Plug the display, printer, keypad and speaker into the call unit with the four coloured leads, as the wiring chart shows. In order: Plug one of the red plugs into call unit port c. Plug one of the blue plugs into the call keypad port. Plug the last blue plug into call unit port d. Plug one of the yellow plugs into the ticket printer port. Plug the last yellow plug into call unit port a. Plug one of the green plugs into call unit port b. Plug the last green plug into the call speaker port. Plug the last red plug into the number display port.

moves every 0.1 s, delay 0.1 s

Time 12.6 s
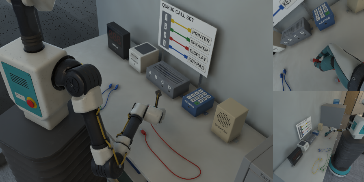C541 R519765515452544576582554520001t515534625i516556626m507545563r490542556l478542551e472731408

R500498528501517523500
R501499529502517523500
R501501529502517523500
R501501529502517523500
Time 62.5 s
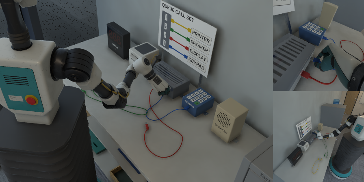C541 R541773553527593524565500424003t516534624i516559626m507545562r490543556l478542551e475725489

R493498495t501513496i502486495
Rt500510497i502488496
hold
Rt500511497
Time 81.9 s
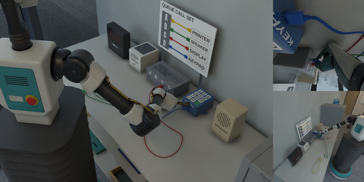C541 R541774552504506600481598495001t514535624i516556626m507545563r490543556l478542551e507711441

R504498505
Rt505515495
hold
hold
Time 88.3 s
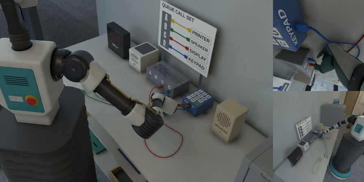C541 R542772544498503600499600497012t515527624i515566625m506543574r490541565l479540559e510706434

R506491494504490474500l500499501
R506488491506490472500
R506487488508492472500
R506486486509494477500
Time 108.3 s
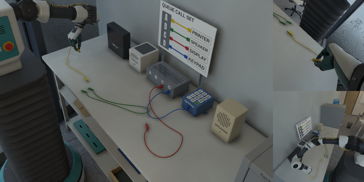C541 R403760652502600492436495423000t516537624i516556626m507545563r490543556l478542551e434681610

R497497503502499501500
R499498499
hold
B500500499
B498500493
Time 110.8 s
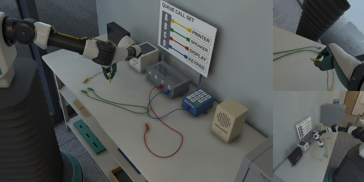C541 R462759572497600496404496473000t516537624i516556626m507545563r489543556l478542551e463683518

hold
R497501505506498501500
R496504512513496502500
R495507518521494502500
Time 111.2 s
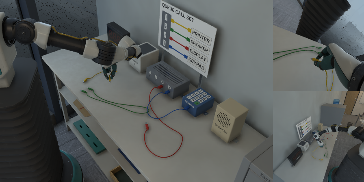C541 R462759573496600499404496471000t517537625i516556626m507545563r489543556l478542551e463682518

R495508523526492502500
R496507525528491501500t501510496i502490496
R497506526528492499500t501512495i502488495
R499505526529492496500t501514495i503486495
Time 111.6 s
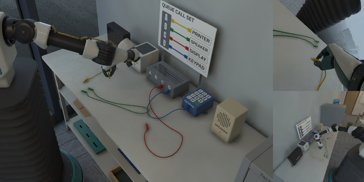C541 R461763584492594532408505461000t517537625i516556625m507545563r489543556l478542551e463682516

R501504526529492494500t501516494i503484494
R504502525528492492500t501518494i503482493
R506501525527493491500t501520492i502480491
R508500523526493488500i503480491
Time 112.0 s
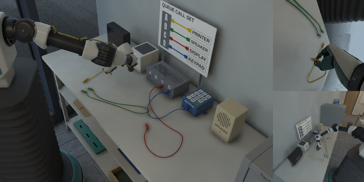C541 R462765596493574567414530458000t518537624i517556626m507545563r489543556l478542551e463682513

R510500522526494486500
R512500519525494483500t503519493i498479490
R514501517523495482500t505519493i503480492
R516502515521496479500
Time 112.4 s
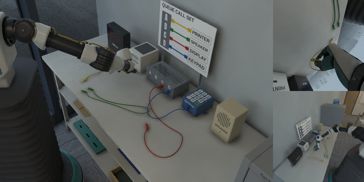C541 R467764607498546589427560467000t516538624i516556625m507545563r489543556l478542551e461686510

R518503513519496477500
R521505511517497475500
R524508510514498474500
R529514509511498473500
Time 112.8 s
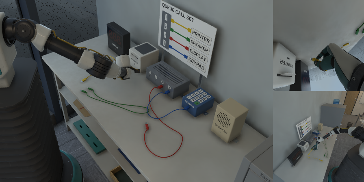C541 R475765613503519598453587484000t518538624i516556626m507545563r489543556l478542551e457694507

R531518510508498474500
R526518510504499482500
R517514509502500490500
R507507505
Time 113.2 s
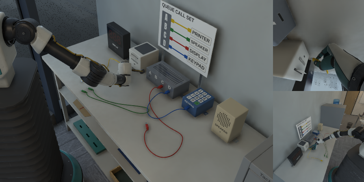C541 R488772616504506600485599495000t518538624i516556626m507545563r489543556l478542551e449707511

R501501502
Rt501516494i503483493
Rt500510497i502488496
Rt500508497i502490496
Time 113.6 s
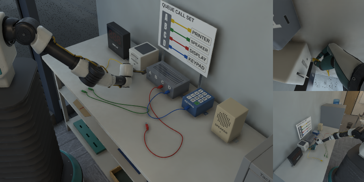C541 R490774618505505600489599496000t518538624i516556626m507545563r489543556l478542551e447709515

R502497503500501495500
R505497505500503491500i501490496
R503497505
R500498502500501498500
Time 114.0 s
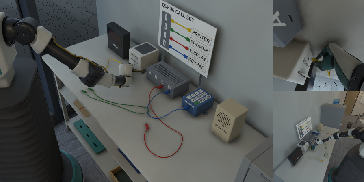C541 R491774619507505600495600496000t518537624i516556625m507545563r489543556l478542551e447710515

hold
hold
R500498500
R501498501t500511497
R502498502i502490496
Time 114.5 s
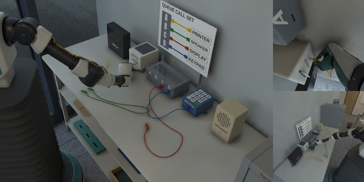C541 R492774619508505600496600496000t518537624i516556625m507545563r489543556l478542551e446710515

R502499502
R502498503t500510497i502489496
R502498503
R502498502
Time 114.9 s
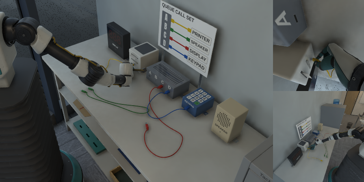C541 R493774620507505600496600496000t517537624i516556625m507545563r489543556l478542551e446710517

R502498502t501512496i502486495
Rt502514495i503484494
R502497502t503517494i503482493
R502497502t503519493i504480492
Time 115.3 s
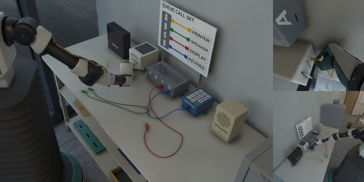C541 R493774620507505600496600496000t516537624i516556625m507545563r489543556l478542551e446711518

Rt503521492i504478490
Rt504521491i505477489
R499497500
R496497497
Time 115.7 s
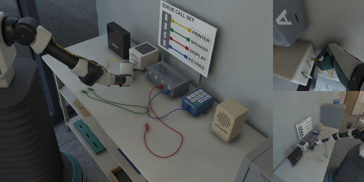C541 R494774621507505600496600496000t516538624i516556625m507545563r489543556l478542551e446711518

R494497496
R492498495t502515495i503484494
Rt501509497i502490496m500500499
hold
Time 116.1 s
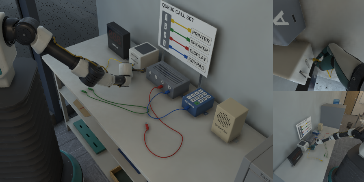C541 R492774619508505600496600496000t517537624i516556625m507545563r489543556l478542551e447710514

R498498500t501510497
hold
hold
R499499502
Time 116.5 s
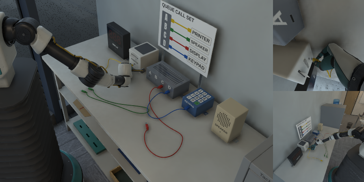C541 R491774619508505600496600496000t517537624i516556625m507545562r489543556l478542551e447710514

R499499504
R500499504
R501499502
R502498502
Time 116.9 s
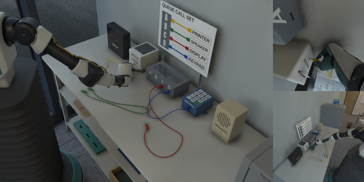C541 R492774620508504600496600496000t517537624i516556625m507545562r489543556l478542551e446710516

R502498503
R502498503
R502498502
R502498502
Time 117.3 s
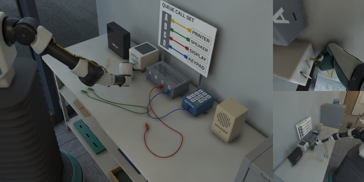C541 R493774621508504600496600496000t517537624i516556625m507545562r489543556l478542551e446711518

R502498502t502512496i501489496
Rt503514495i502486495
R501498502t504516494i503484494
Rt504518494i503482493
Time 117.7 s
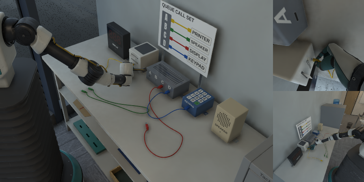C541 R493774621507504600496600496000t516537624i516556625m507545562r489543556l478542551e445711519

Rt504520492i504479491
Rt504522491i504477490
R501497501500499500500t505522491
R502497500499495501500
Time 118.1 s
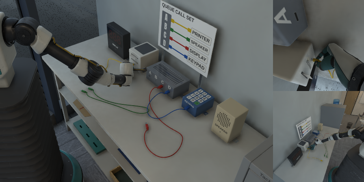C541 R493774621507505600496600496000t516538624i516556625m507545562r489543556l478542551e445711519

R504496499498492502500
R504495500499494502500
R502496501
hold
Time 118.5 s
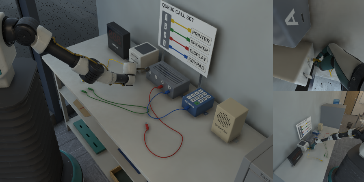C541 R494774621499506600494600494000t516538624i517556626m507545562r489543556l478542551e446710522

hold
R502496503500500501500t506527488i505472485m500500501
R503495504t506529487i505470484
R504495505500501501500
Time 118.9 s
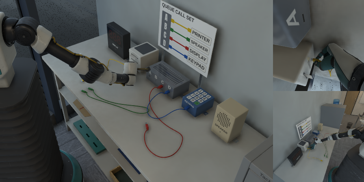C541 R494774621498506600493600494000t516538624i517556626m507545562r489543556l478542551e446710523

R504495505500501502500t507529486
R505494506
R506494507
R507495508501501500500
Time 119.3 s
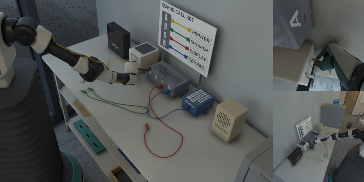C541 R495773621498507600490599493000t515538624i516556625m507545563r489543556l478542551e446710525

R507495508t503529486
R505495507
hold
hold
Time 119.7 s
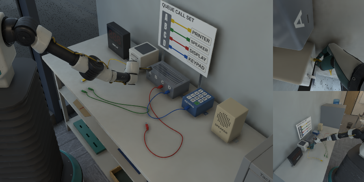C541 R496774622498506600490599493000t513540623i516557626m507545563r489543556l478542551e445710528

hold
R500495502t503514495i503483494
R497497499t501500500i500499500
R496498499t500498500i500502500
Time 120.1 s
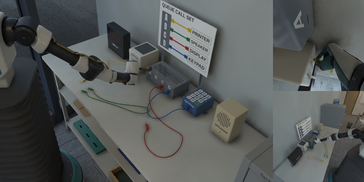C541 R496774622498506600490599494000t513540623i516558626m507545563r489543556l478542551e445710527

R495498499500500500500t499496500i499504500
Rt500490500i499509499m500500502r500499502l500499501
R497497499t501489500i499509499m500500504r500498506l501497503
Rt502492500i500505499m500499504r500499504l501498505
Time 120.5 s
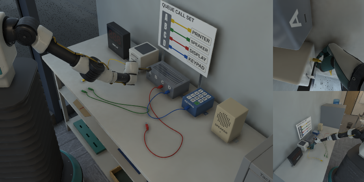C541 R495774622499506600490599494006t513533624i515564626m507545564r490542557l478541551e446710525

Ri500501500m500499507r501498504
Rr500499505l500500502
Rm499501504l500500502
Rt500500501m499500502r500501503
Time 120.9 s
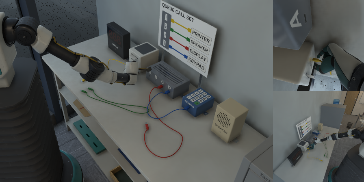C541 R495773621499506600490599494013t515527624i515567626m507544571r490540564l478539556e446710525

R498498499m500500502r500500502l501500502
Rm500500502
Rm500500502r500500501l500500502
Rl500500502
hold
R497497496
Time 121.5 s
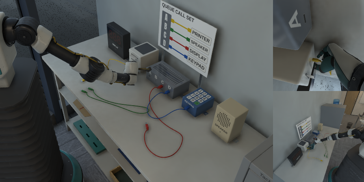C541 R495774621499506600490599494013t515527625i515567626m506543574r490540566l478539559e446710524

R496497490
R495496482
R494493476
R493491478500501502500
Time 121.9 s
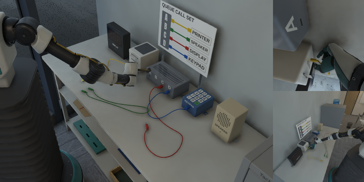C541 R494773617499506600490599494013t515527625i515567626m506543574r490540566l479539560e448709518

R490490489499504507500
R487489498498508514500
R485490503496511520500
R483491503495513523500
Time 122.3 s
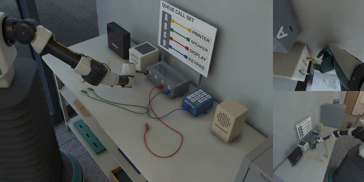C541 R491770612504508600479598493013t515527625i515567626m506543574r490540566l479539560e452702509

R481492503494514524500
R480494501493514524500
R480495500493514523500
R478496500492514523500
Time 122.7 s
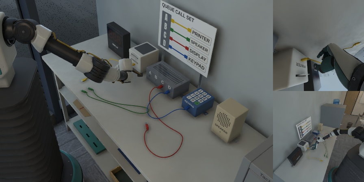C541 R484768613519520596446584493013t515527625i515567626m506543574r490540566l479539560e455697508

R477496499491514523500
R476496498490515523500
R475497496489515523500
R474497495489515522500
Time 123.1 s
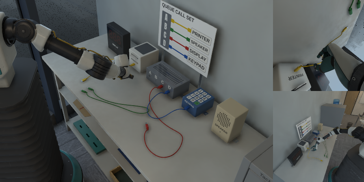C541 R475768612529540587420560499013t515527625i515567626m506543574r490540566l479539560e457693507

R473497494488515522500
R472497493487515521500
R471497492486515521500
R471497491486515520500
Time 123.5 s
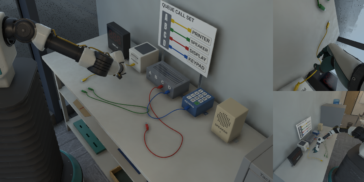C541 R464768609530563571406532510013t515527625i515567626m506543574r490540566l479539560e459689508

R470497490485515520500
R469496489485516519500
R468496488484516519500
R468495487483516518500
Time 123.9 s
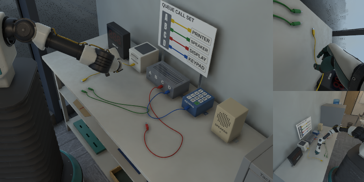C541 R451768604522584550404508528013t515527625i515567626m506543574r490540566l479539560e461686508

R469494486483516517500
R469494485482516517500
R468494485482517516500
R468493485481517515500
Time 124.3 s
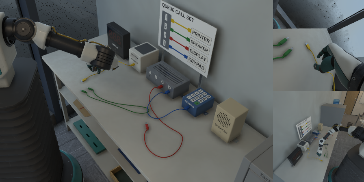C541 R436767596505598521415493552013t515527625i515567626m506543574r490540566l479539560e463682509

R469492484481516515500
R472492486483515513500
R478493489486512509500
R486495493490507506500
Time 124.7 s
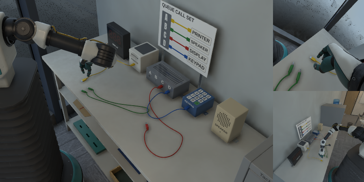C541 R424765589489599499429493570013t515527625i515567626m506543574r490540566l479539560e463680510

R494498497496503503500
hold
hold
hold
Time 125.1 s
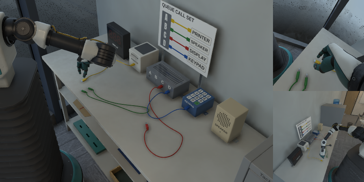C541 R421764587483598491434495575013t515527625i515567626m506543574r490540566l479539560e463680510

hold
hold
R499499502
hold
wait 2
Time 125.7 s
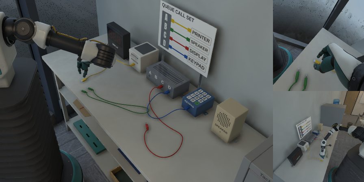C541 R421764587483598491434495575013t515527625i515567626m506543574r490540566l479539560e463681510

B499498501
B498492505
B495485510
B493477515
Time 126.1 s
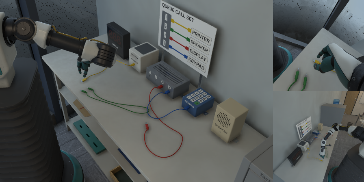C541 R422764588483598491433495574013t515527625i515567626m506543574r490540566l479539560e466681511

B491471518
B490467521
B490466522
B490466522
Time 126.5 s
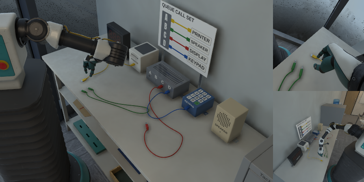C541 R431764589483598490429495570013t515527625i515567626m506543574r490540566l479539560e476681513

B490469520
B492474517
B494481512
B496489507
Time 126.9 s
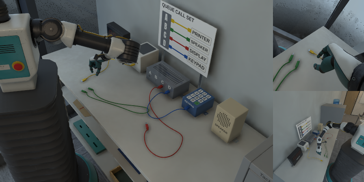C541 R439764591484598489425495566013t515527625i515567626m506543574r490540566l479539560e490680519

hold
hold
hold
hold
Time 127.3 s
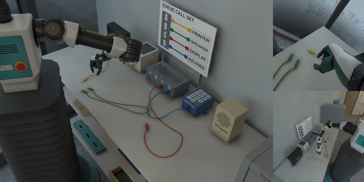C541 R439764591484598489425495565013t515527625i515567626m506543574r490540566l479539560e492680520

hold
hold
R499499500
hold
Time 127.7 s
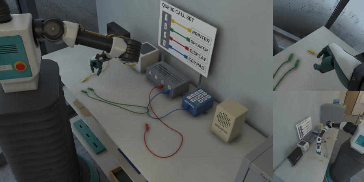C541 R440764591484598489425495566013t515527625i515567626m506543574r490540566l479539560e492681520

hold
hold
hold
Rt500498501i499504501
Rt500487502i499515502
